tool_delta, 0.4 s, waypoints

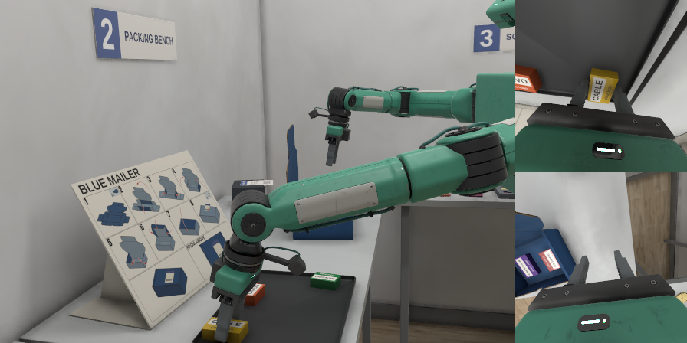R 233 296 1704, -18 98 3, 33 3 95, 50. L -70 427 831, -25 97 8, -32 0 -95, 46. Base. Camera 449, -1 19 98, 100 4 0

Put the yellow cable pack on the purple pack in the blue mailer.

R500500500 L500500500500500500487 B500500500
